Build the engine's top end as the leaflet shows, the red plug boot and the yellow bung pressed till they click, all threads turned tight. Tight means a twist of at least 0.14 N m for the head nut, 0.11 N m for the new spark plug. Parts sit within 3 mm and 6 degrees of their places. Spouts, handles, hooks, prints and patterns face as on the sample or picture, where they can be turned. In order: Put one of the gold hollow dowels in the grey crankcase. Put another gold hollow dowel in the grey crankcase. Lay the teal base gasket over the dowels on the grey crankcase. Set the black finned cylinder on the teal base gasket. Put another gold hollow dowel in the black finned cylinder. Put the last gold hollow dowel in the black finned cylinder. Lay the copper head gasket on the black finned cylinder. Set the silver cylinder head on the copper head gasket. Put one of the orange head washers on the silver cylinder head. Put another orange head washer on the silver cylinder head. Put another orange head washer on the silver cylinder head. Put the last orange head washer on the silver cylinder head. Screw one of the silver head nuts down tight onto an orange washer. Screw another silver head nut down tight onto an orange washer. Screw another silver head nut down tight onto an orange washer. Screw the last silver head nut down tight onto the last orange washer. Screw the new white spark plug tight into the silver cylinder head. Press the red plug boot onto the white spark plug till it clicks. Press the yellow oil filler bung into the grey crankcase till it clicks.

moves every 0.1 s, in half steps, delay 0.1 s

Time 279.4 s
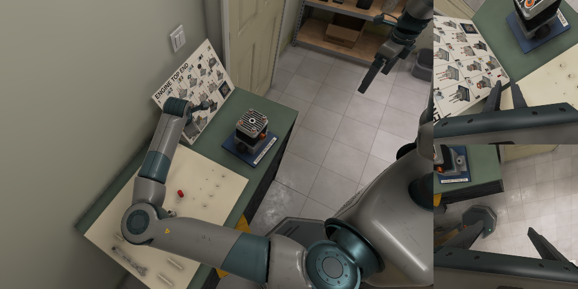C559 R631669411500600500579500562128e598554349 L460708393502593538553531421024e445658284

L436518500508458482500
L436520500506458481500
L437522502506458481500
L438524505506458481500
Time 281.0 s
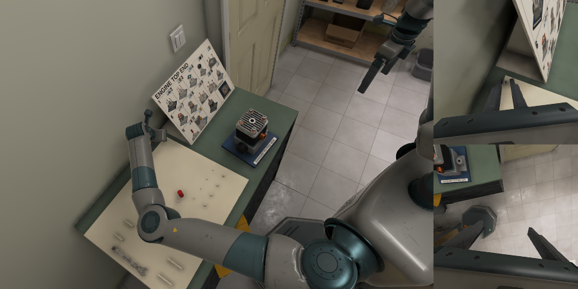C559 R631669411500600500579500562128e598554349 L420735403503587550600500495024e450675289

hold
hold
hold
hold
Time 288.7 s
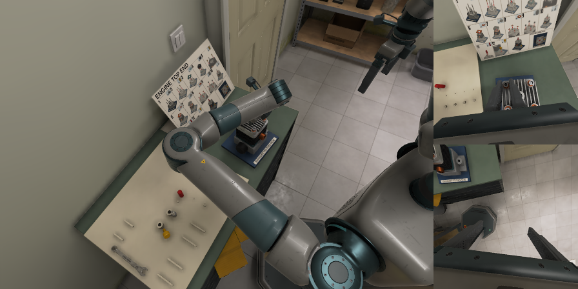C559 R631670411500600500579500562128e598553349 L510702398460587529559500580022e469640328

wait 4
L502498496493500490500
L502500496484500477500
L502502496477500468500
L502504496474500464500
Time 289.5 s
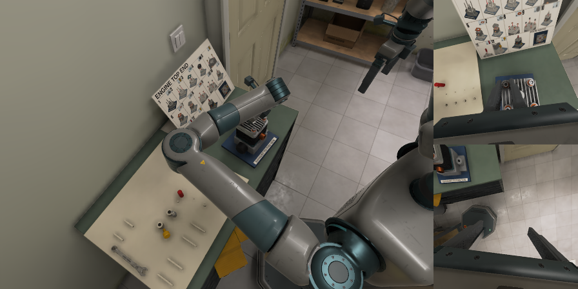C559 R631670411500600500579500562128e598553349 L511702398464590526559500580022e468641327

L504502495474500464500
L504500495474500464500
L504498495474500464500
L504500495477500468500
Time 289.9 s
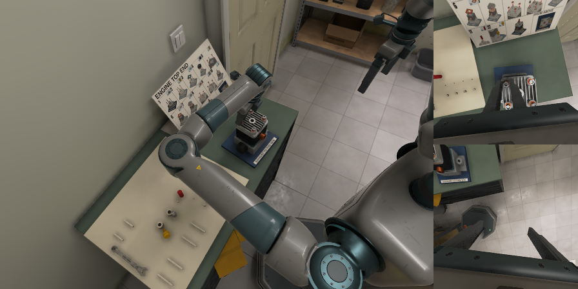C559 R631670411500600500579500562128e598553349 L511703398485598511559500581022e467644326

L503500497484500477500
hold
hold
hold
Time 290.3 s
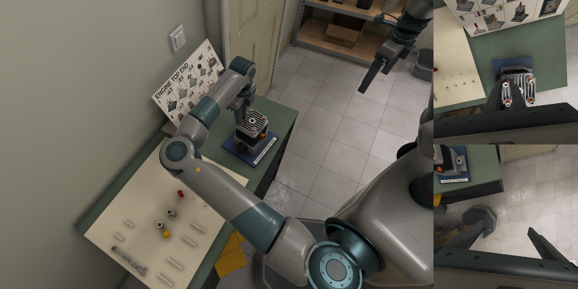C559 R631670411500600500579500562128e598553349 L511703398500600500559500580022e467646326

L502498496502500501478
hold
hold
hold
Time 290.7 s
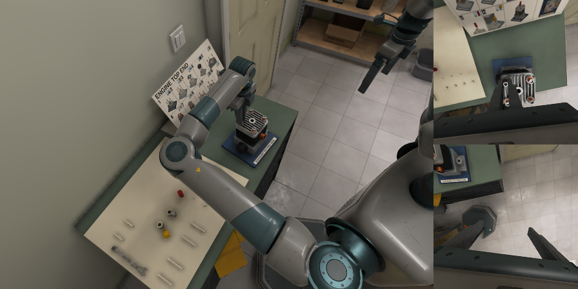C559 R631669411500600500579500562128e598553349 L511703397500600500559500580012e467646326

L501498498500502500500
L501498498500516500500
L501498498499536502500
L501498498499572502500
L501500498500604500500
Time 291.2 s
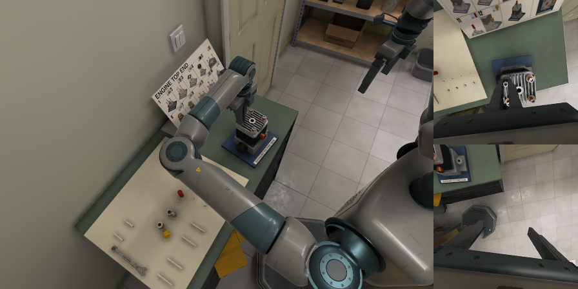C559 R631670411500600500579500562128e598553349 L511703397500600500569500572012e467646326

L501500498500626500500
L501500498500632500500
L501500498500634500500
L501500498500636500500
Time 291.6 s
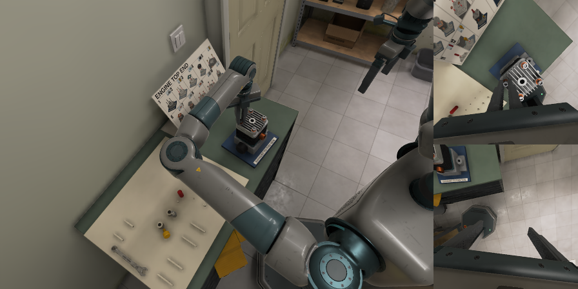C559 R631669411500600500579500562128e598553349 L511703397500600500599500516012e467647326

L501500498500636500500
L501500498500636500500
L501500498500634500500
L501500498500634500500
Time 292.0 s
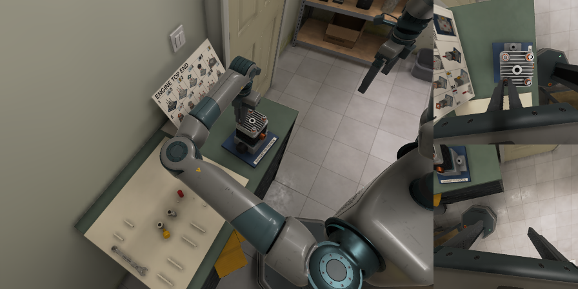C559 R631670411500600500579500562128e598553349 L511703397500600500573500431012e467647326

L501500498500636500500
L501500498500636500500
L501500498500636500500
L501500498500634500500
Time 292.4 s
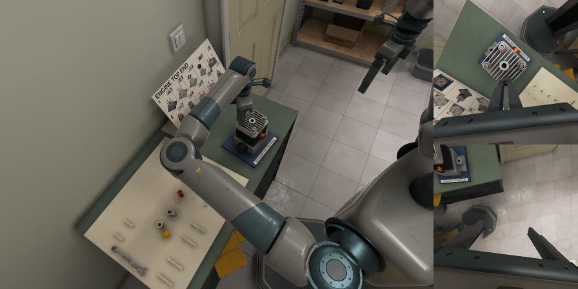C559 R631670411500600500579500562128e598553349 L511703398500600500509500400012e467647326

L501500498500634500500
L501500498500636500500
L501500498500636500500
L502500496500636500500
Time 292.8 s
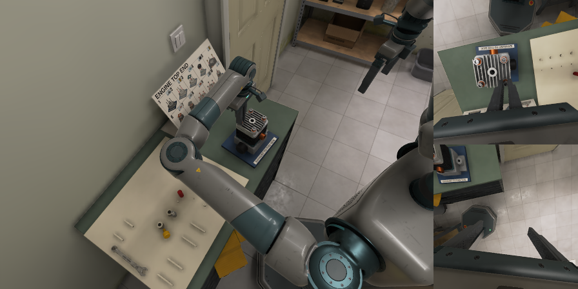C559 R631670411500600500579500562128e598553349 L511703398500600500426500432012e467647326

L502500496500634500500
L502500496500632500500
L502500496500620500500
L502500496500600500500
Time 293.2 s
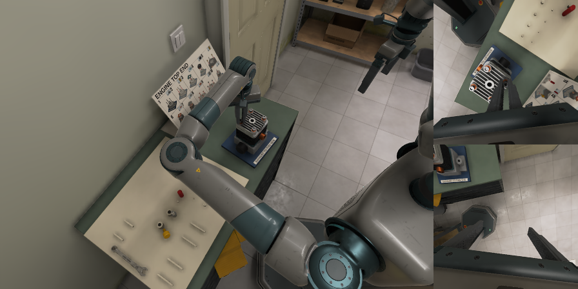C559 R631670411500600500579500562128e598553349 L511703398500600500400500497012e467648326

L502500496500564500500
hold
hold
hold
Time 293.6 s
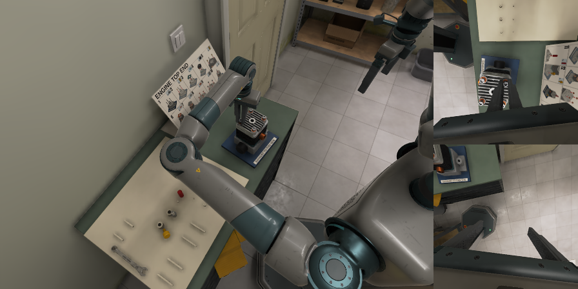C559 R631670411500600500579500562128e598553349 L511703398500600500409500542012e467648326

hold
L501500498500484500510
L501500498500464500509
L501500498500426500500
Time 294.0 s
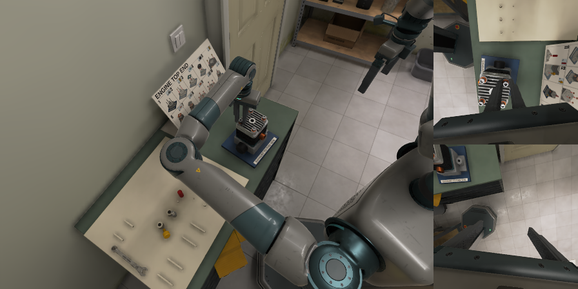C559 R631670411500600500579500562128e598553349 L511703398500600500408500538022e467648326

L501498498500396500500
L501498498500376500500
L501498498500370500500
L501498498500368500500
